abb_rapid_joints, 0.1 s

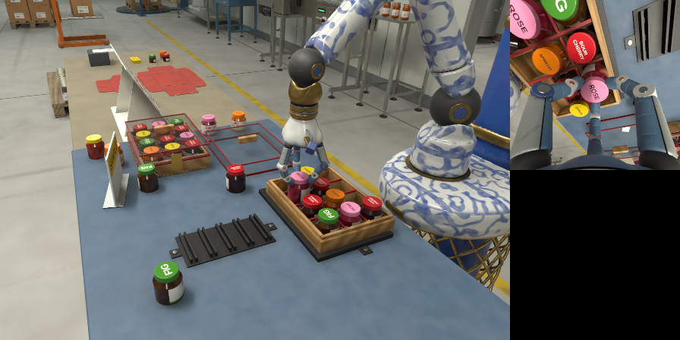R joints 38 21 35 114 -15 50 55, 455 -55 101, -2 2 -100, 64 -77 -2, 37, tips 0 -27 146, 22 13 146, -23 13 146. Torso joints 515. Base. Camera 882 579 545, -38 -78 -49, -90 43 2
MoveAbsJ [37.6,21.3,34.6,114.2,-14.5,49.9,55.1], vmax, fine, tool0;
g_MoveTo 36.7;
Set_thumb [0.0,-26.9,146.1];
Set_index [22.3,12.8,145.7];
Set_middle [-22.9,13.3,146.2];
Set_torso [514.6];
Set_base [0.0,0.0,0.0];

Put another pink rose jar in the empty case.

MoveAbsJ [36.5,23.1,33.4,115.5,-16.0,46.9,56.4], vmax, fine, tool0;
g_MoveTo 22.3;
Set_thumb [0.0,-12.5,140.6];
Set_index [5.4,2.9,137.7];
Set_middle [-4.5,2.9,137.7];
Set_base [-0.1,-0.2,0.0];
